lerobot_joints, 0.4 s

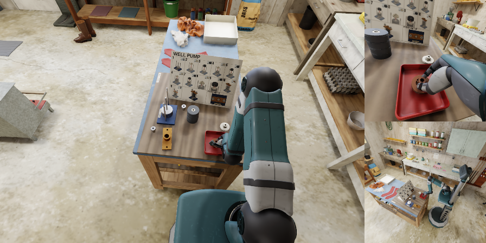R joints 0 65 130 -61 42, 482 36 50, 25 40 -88, 85 -53 0, 6, tips 15 32 124, 16 61 126, 7 44 64. Torso joints 806. Base. Head 6 56. Camera 11 180 925, 56 6 -83, 10 -100 0
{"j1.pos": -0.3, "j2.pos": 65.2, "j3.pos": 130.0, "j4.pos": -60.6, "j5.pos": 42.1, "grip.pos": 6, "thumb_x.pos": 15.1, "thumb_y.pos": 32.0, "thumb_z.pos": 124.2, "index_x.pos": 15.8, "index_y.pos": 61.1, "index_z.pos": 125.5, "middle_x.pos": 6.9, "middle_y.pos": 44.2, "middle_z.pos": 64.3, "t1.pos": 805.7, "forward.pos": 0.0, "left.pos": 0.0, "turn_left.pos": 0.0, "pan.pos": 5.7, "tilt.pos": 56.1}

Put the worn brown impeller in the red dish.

{"j1.pos": -0.3, "j2.pos": 67.2, "j3.pos": 128.7, "j4.pos": -61.3, "j5.pos": 42.1, "grip.pos": 0, "thumb_x.pos": 15.4, "thumb_y.pos": 38.6, "thumb_z.pos": 122.4, "index_x.pos": 16.6, "index_y.pos": 54.7, "index_z.pos": 123.7, "middle_x.pos": 6.8, "middle_y.pos": 44.2, "middle_z.pos": 64.5, "t1.pos": 805.8, "forward.pos": 0.0, "left.pos": 0.0, "turn_left.pos": 0.0, "pan.pos": 5.7, "tilt.pos": 56.0}
